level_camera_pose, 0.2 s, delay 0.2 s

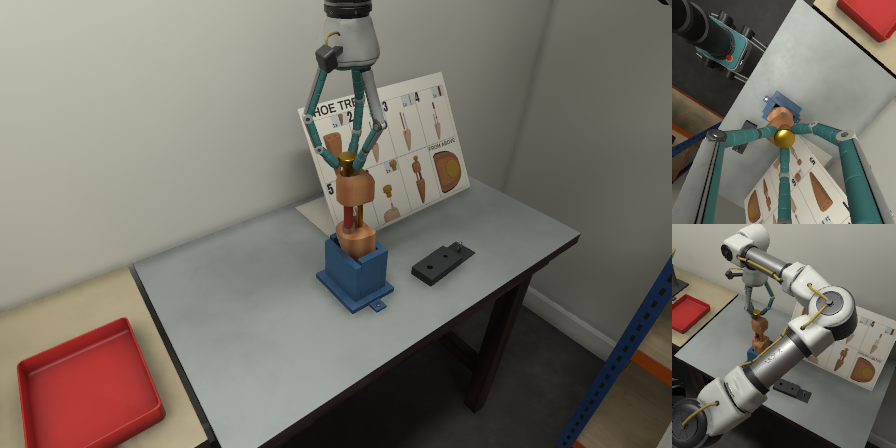R 18 301 578, 2 100 1, -65 1 76, 25, tips 0 -19 198, 18 8 199, -15 10 199. Base. Camera 577, 0 59 81, 100 1 0
R504575394502600501435501576025t500500500i500500500m500500500 B500500500

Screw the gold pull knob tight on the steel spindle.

R505575394502600501430501572010t501520493i467488486m523475487
